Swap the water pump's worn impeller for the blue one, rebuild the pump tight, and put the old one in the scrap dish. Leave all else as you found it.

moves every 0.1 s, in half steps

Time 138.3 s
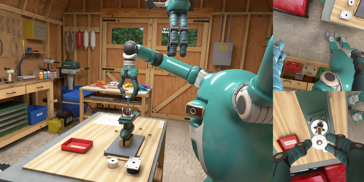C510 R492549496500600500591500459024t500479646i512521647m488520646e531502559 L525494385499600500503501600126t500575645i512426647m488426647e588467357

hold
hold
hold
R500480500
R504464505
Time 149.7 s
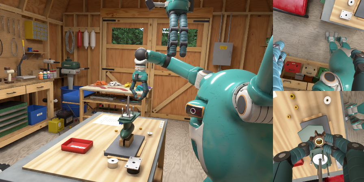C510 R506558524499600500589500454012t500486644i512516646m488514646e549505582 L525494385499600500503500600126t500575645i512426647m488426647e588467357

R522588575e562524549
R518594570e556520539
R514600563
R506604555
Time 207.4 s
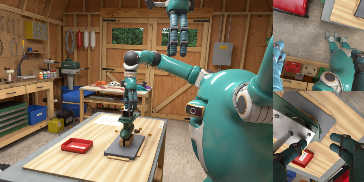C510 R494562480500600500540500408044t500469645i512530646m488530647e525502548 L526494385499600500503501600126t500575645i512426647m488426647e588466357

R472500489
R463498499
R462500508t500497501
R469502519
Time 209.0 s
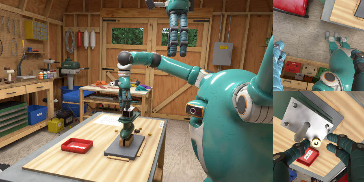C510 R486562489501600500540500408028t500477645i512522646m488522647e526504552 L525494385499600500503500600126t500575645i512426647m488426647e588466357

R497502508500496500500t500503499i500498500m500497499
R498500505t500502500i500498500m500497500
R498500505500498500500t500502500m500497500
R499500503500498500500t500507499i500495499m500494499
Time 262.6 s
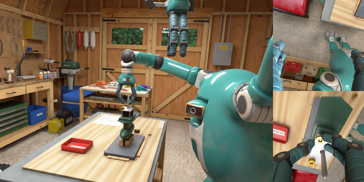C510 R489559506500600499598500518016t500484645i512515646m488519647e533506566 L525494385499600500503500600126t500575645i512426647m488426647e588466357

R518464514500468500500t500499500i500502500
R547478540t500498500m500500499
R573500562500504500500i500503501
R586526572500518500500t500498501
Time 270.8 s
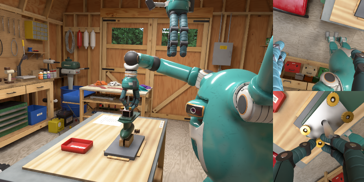C510 R494562487500600500583500555008t500487646i512512646m488513646e526509554 L526494385499600500503500600126t500575645i512426647m488426647e588466357

R501500504t500498500i500502500m500502500
R504500505500502500500t500497500i500503500m500503500
R507500506t500496500i500504500m500504500
R508500505t500487499i500512500m500512500
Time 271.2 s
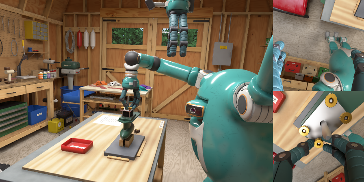C510 R495561487500600500584500555016t500483646i512515646m488516646e526509555 L525494385499600500503500600126t500575645i512426647m488426647e588466357

R508500503500502500500t500482498i500515500m500514500
R508498503t500485498
R506498504t500494500
R507498508t500501500
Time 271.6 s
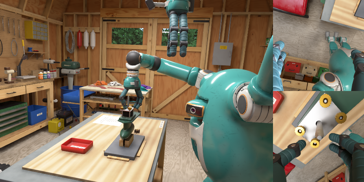C510 R496561488500600500584500554046t500466645i512529646m488529646e527509557 L525494385499600500503500600126t500575645i512426647m488426647e588466357

R511500511t500503501
R509500518
R507500523
R514500525
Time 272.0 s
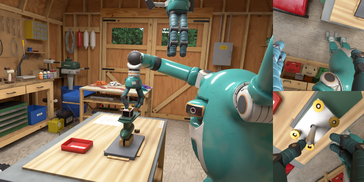C510 R498561492500600500584501554046t500467646i512530646m488530646e529509560 L525494385499600500503500600126t500575645i512426647m488426647e588466357

R521502522
R525502516t500504499
R526500507t500505499
R521500492500500500500
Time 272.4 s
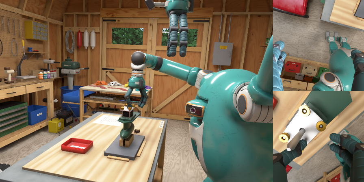C510 R503561496500600500584500554044t500469645i512530646m488530646e532508565 L525494385499600500503501600126t500575645i512426647m488426647e588466357

R509500479t500501500e493490488
R500500472t500499500
R493500471
R484500470t500493501
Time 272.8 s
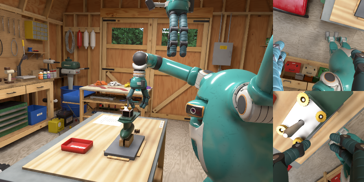C510 R504561491500600500585500553036t500477643i512530646m488530646e530507561 L526494385499600499503501600126t500575645i512426647m488426647e588466357

R477500473t500489502
R471500479t500484504
R465500488t500479505
R469500508t500478504
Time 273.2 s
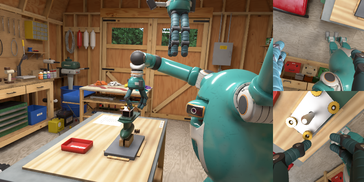C510 R500561486499600500584501554041t500471645i512530646m488530646e527507557 L526494385499600500503500600126t500575645i512426647m488426647e588466357

R485504523t500487502
R498500529t500502500
R504498526t500508499
R511500524
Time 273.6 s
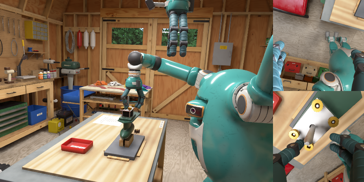C510 R498561492499600500584501554049t500464646i512530646m488530646e529508560 L526494385499600500503501600126t500575645i512426647m488426647e588466357

R519502521t500505499
R524502517t500506499
R526500507
R521498492t500505499
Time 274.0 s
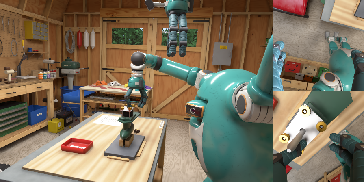C510 R502562496499600499585501553044t500469645i512530646m488530646e532508565 L525494385499600500503501600126t500575645i512426647m488426647e588466357

R512500480t500501500
R501502474t500499500
R493500471t500497501
R484500470t500493501
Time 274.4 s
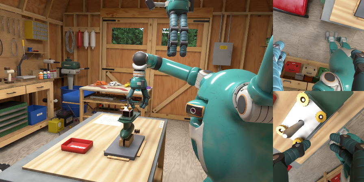C510 R504561491500600500584500554036t500477643i512530646m488530646e530508561 L526494385499600499503501600126t500575645i512426647m488426647e588466357

R477502473t500489502
R471500479t500484503
R465500488t500479505
R464500505t500478504
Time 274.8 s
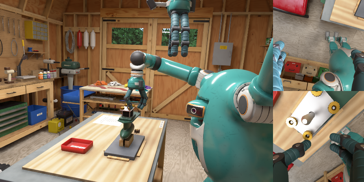C510 R500561486499600500584501554042t500471645i512530646m488530646e527508557 L526494385499600500503500600126t500575645i512426647m488426647e588466357

R476504516t500488502
R490500512t500502500
R499498503t500508499
hold
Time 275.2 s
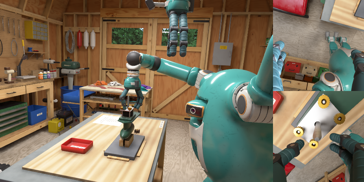C510 R497561489500600500584501554048t500465646i512530646m488530646e527509557 L526493385499600500503501600126t500575645i512426647m488426647e588466357

hold
R506500515
R514500527502500499500t500501500
R520500529
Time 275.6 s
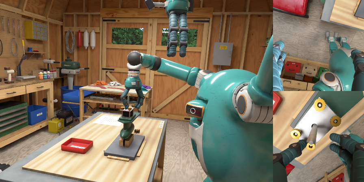C510 R498561491499600500584500554046t500467646i512530646m488530646e529508560 L525494385499600500503500600126t500575645i512426647m488426647e588466357

R524500523
R525502516t500505499
R526502507t500507499
R522500491t500506499
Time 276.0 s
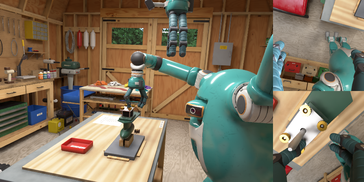C510 R502562496500600501585500553045t500468645i512530646m488530646e531508564 L525494385499600500503501600126t500575645i512426647m488426647e588466357

R516500479
R505500468t500502500
R494500468t500499500
R484500470t500496501
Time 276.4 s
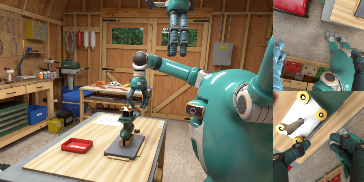C510 R504561491500600501585500553036t500477644i512530646m488530646e529508561 L526494385499600499503501600126t500575645i512426647m488426647e588466357

R475500475t500492502
R471500481t500487503
R469502493t500484504e495496487
R476504509t500485503
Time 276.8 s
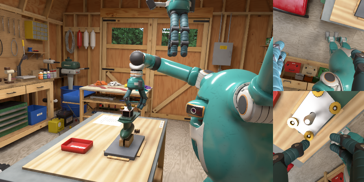C510 R500561487500600501584500554043t500470645i512530646m488530646e527508556 L526494385499600500503500600126t500575645i512426647m488426647e588466357

R488502520t500494501
R499500526t500502499
R504498526t500504499
R511500524
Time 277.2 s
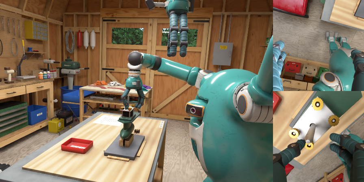C510 R498561491500600500584500554049t500464646i512530646m488530646e529508560 L526494385499600500503501600126t500575645i512426647m488426647e588466357

R519502523t500505499
R526502518t500507499
R527502509t500509499
R522500491t500508499
